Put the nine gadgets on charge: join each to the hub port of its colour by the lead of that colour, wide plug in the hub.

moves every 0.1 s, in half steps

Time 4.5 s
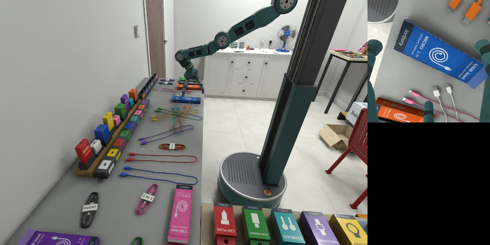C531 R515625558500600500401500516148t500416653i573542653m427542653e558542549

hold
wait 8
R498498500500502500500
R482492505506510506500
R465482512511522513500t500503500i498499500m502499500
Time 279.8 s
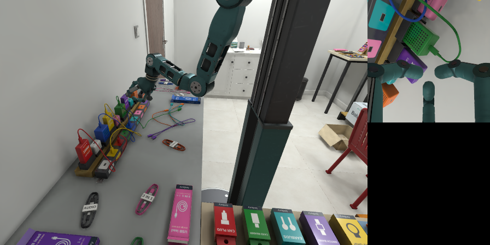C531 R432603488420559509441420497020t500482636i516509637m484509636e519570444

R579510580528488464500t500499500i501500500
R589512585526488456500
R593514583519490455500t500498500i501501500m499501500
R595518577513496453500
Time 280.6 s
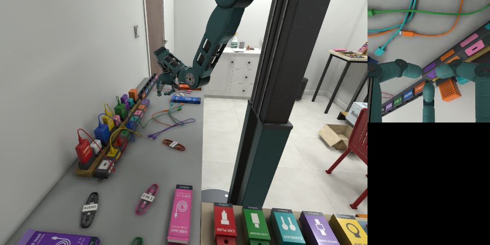C531 R471614517469594513406471480025t500479636i518510637m482511636e516566456

R596574531485504457500
R593582519486502461500
R589584509486500467500
R572572502489500475500
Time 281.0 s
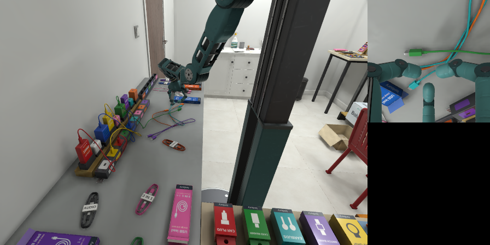C531 R491631520494600502402494483025t500479636i518510637m482511636e515563462

R552552501493498482500
R528528500497498490500
hold
hold
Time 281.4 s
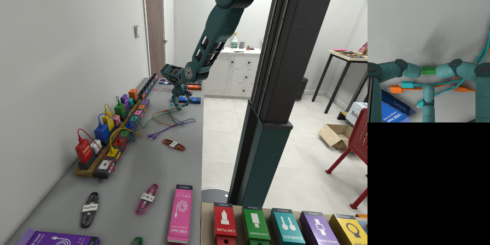C531 R496636520500600500402500482025t500479636i518510637m482511636e515562464

hold
R500508500
R500518500
R500522500
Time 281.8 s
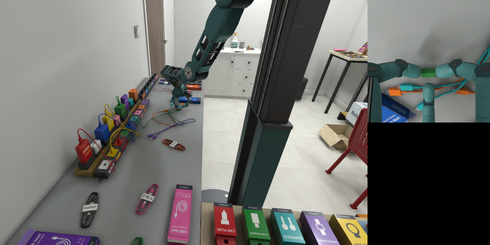C531 R496639520500600500402500482025t500479636i518510637m482511636e515562465

R498520500
R498522500
R500522500
R500518500
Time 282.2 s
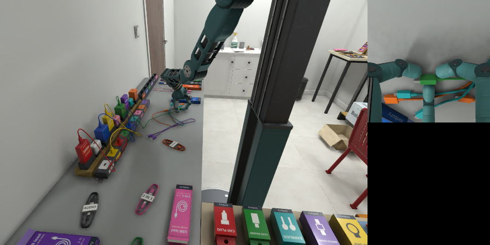C531 R496643520500600500402500482025t500479636i518510637m482511636e514561466

R500510500t500503500i497498499m502499500
Rt500505500i495497500m504498500
R500502500t500505500
Rt500504500i496498500m504498500
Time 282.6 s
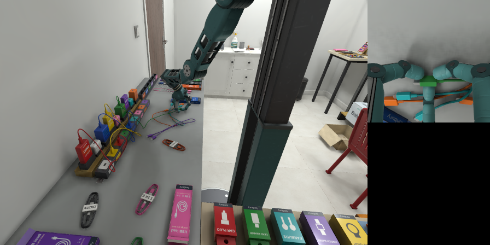C531 R496643520500600500402500482016t500484636i513508636m485509636e513560467

Rt500504500i496498500m504498500
Ri496498500m504498500
Rt500504500i500500501m499500500
Rt500501499i498499498m503498498
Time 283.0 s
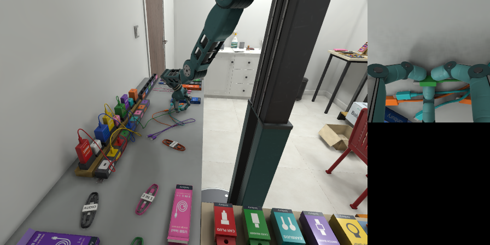C531 R496643520500600500402500482011t500487636i511507636m486508636e513560467

Rt500503498i495497497m506497497
Rt500504497i492496495m509495495
hold
hold
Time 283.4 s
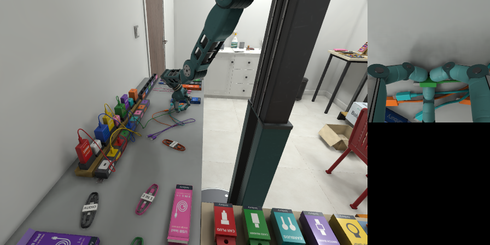C531 R496643520500600500402500482009t500489635i509505635m486508636e514560467

hold
R500502500
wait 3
R498494500
R498488502
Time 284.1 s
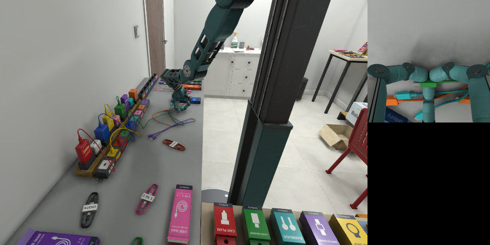C531 R496643520500600500402500482008t500489635i509505635m486508636e514561467

R498488502
hold
hold
hold
R496488492500498500500
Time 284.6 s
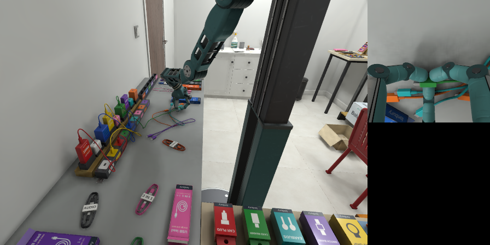C531 R496642521500600500402500482008t500489635i509505635m486508636e514561467

R489478483500496500500
R482482469502492500500
R476492459502490500500
R467500446500486498500
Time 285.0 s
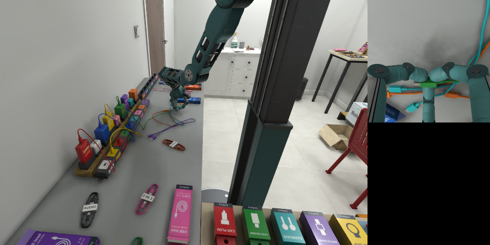C531 R493639515500600501403500477008t500489635i509505635m486508636e515564460

R460500440498484500500
R458500436498482500500
R460500434500482500500
R460500434500482500500
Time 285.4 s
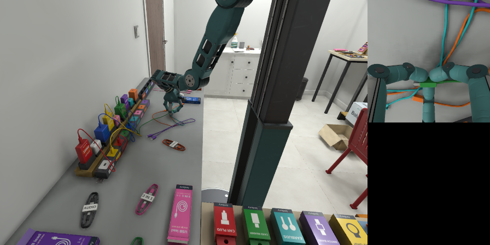C531 R484638502501600500406501465008t500489635i509505635m486508636e515567452

R460500436500482500500
R460502436498484500500
R458502436498484500500
R460500434498482500500
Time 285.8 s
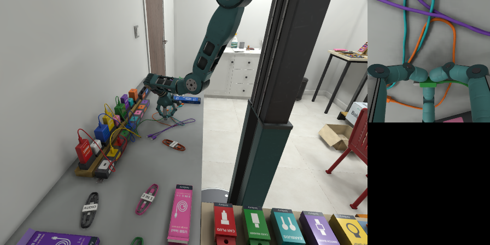C531 R477639491501600501410501456008t500489635i509505635m486508636e514568446

R460502434500482502500
R460512436500482502500
R462522440500484500500
R474524461498490500500
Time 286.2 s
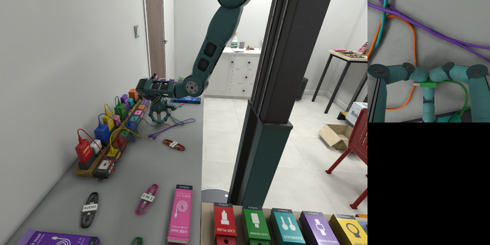C531 R468641476501600501417501444008t500489635i509505635m486508636e513568441

R489518487
R498510500t500500499i498499498m506497497
R500502502t500494501i504502500m500500499
Rt500490501i508505501m496502500
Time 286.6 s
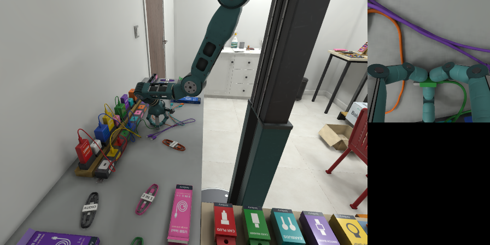C531 R466643474500600500418500442010t500488635i510506635m486508636e511568441

Rt500490501i509505501m495503500
Rt500493501i508504501
R500498500t500498501i503502501
R500490500
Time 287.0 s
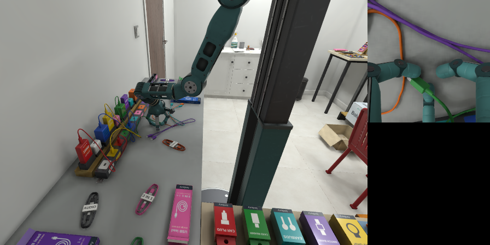C531 R466643474500600500418500442027t500478637i519511636m482511636e511568441

R502478500t500504500i498499500m502499500
R502466500t500503499i498499499m502499499
R500462500t500505498i495497497m505497498
R500474500t500500499i499500500m501500500
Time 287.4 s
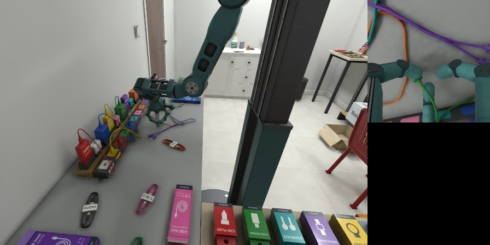C531 R467637474500600500418500442021t500481636i517510636m483510636e513569440

Rt500501499i498499499m502499499
R500500500t500499501i501500501m500500501
Rt500501500i499499500m501499500
Rt500503499i496498498m504498498
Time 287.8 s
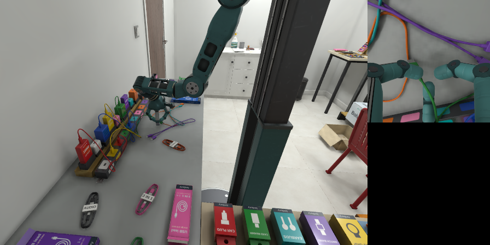C531 R467636474500600500418500442019t500482636i515509636m485509636e513569440

Rt500500501i500500501m500500501
Rt500499501
hold
hold
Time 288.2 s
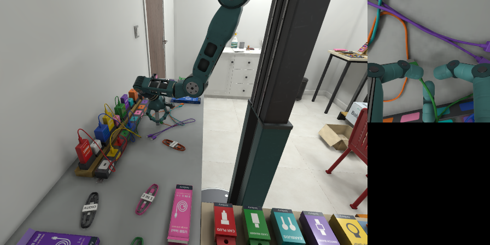C531 R467636474500600500418500442018t500482636i515509636m485509636e513569440

hold
hold
R498500500t500497500i503502500m497502500
Rt500491500i508505500m492505500
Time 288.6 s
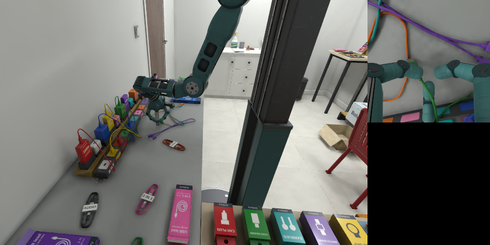C531 R467636474500600500418500442020t500481637i516509637m484509637e513569440

R496502502t500486501i512507500m488507500
R494502502t500487502i512507502m488507502
R492502502t500492502
R492502502
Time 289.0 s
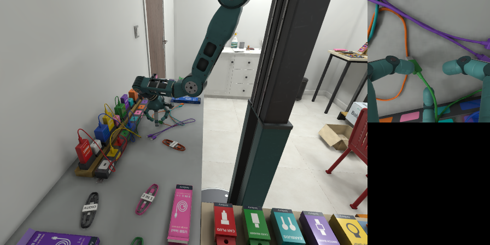C531 R465636474500600500418500442049t500467638i528516638m472516638e512568441

R494502504m498501501
R494502504
R494502502
R494502502
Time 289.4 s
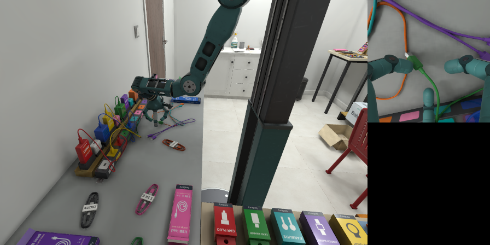C531 R464637475500600500418500442052t500466639i529517638m470517639e510567441

hold
R498500500
hold
hold
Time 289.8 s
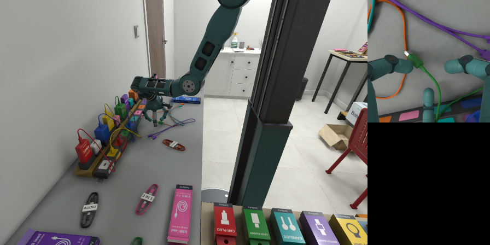C531 R464637475500600500418500442052t500466639i529517638m470517639e509567441

hold
R500472500500498500500
R500444500500492502500t500502498i498499498m502499498
R496426502494468502500t500503498i497498499m503498499
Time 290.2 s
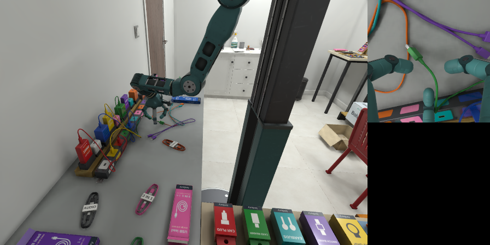C531 R463633475500600500419500442052t500466639i529517638m470517639e511568441

R496428504488442501500i498499498m502499498
R498448504486426497500t500504499i496498499m504498499
R500474504485420491500i496498499
R502492502487420483500t500502500i496497500m505497500
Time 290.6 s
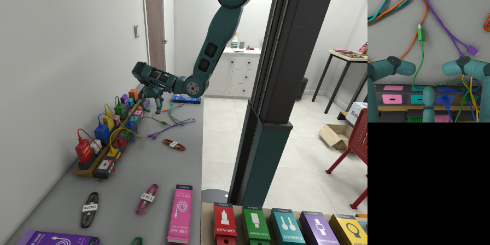C531 R463621476504600491455494411042t500471636i525515636m474515637e514569440

R504500502487420481500t500504500i496498500m505497500
R504506502489420479500t500506500i496498500
R506510504491420476500t500508500i496498500m505497500
R506516502495420476500t500503500i496498500m505497500
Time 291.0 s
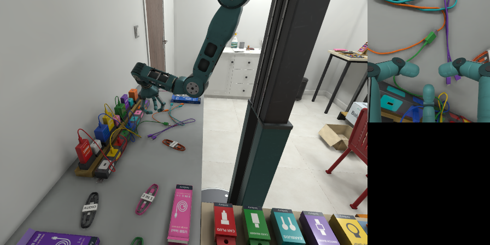C531 R464621476524597491509489401031t500477636i521512636m479512637e513569440

R506522504495422474500t500503500i496498500m505497500
R506532504496422472500t500503500i496498500
R504542506497426474500
R502552504499446482500t500500499i498499499m503498498
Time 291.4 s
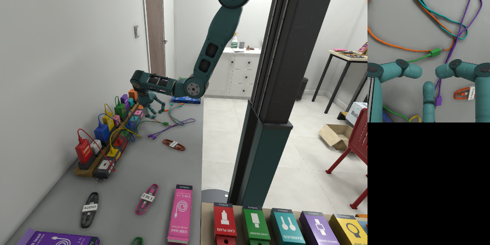C531 R466628478543590507557479420022t500481637i517510636m484509637e514569438

R502554502499470490500t500502498i495497497m505497497
R502536500500488496500t500501500i499500500m499500500
Rm498501501
hold
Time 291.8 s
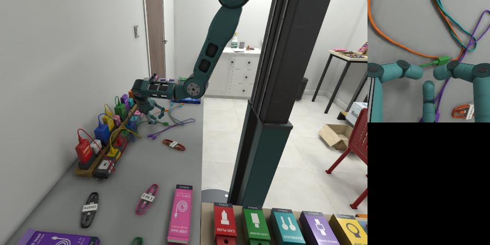C531 R466635478546588513566476429017t500482636i514508635m486508635e513569438

hold
R510500493492518494500
R517500489481534487500
R519500487475544483500
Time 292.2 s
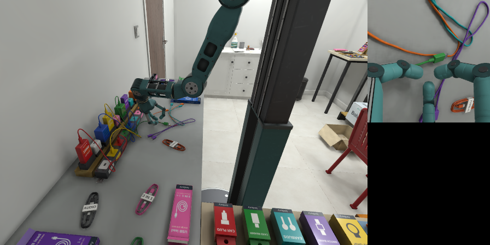C531 R468635476550586503557469423020t500482636i515509636m484509636e510568440

R521502487475544483500
R523502487475544483500
R523502487477542485500
R513510489485528491500
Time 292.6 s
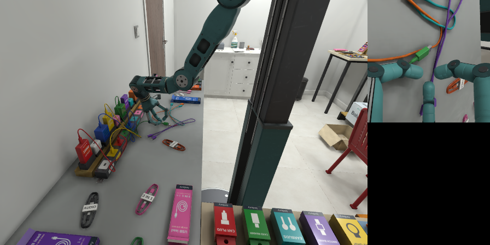C531 R473635473556578471527450417020t500482636i515509636m484509636e503563447

R506518496
R502518504
R503512512
R503504524
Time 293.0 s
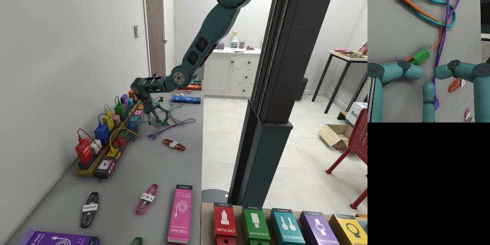C531 R474638473556576467522448418019t500483636i515509636m484509636e501562450

R506502534
R508502538
R508500534502500500500t500498501
R503494516516500505500
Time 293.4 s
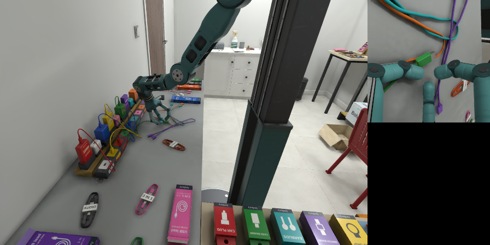C531 R475638480555577467522448417019t500483636i515509636m484509636e500560453

R498488496531502512500
R499488482539502514500
R499492482539502514500
R499498490525502509500
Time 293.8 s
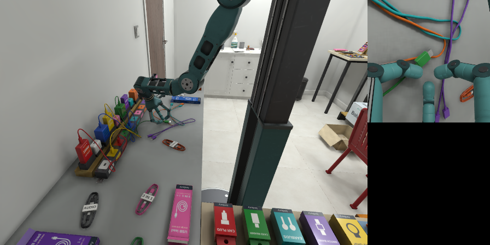C531 R475637479549586484524469408020t500481637i515509636m484509636e510567443

R498500498
Rt500501500
R498500502500500500500
R500500500
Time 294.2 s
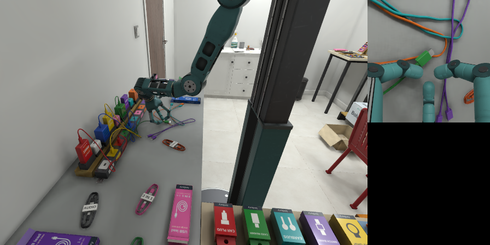C531 R474637479546588490524476406020t500482637i515509636m484509636e511568442

hold
hold
hold
hold
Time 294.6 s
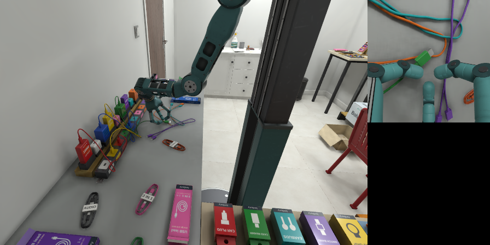C531 R474637478546588490524477406019t500482637i515509636m484509636e511568442

hold
R496488508
R497478518500498498500
R501486522500494498500
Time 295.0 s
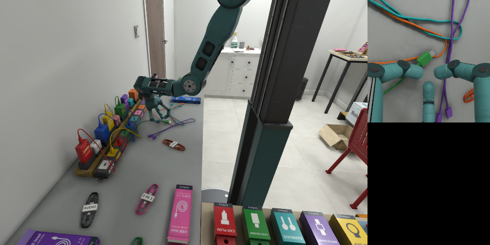C531 R474634480546588490525476406019t500482637i515509636m484509636e511567443

R507502522500490498500
R507508514
hold
hold
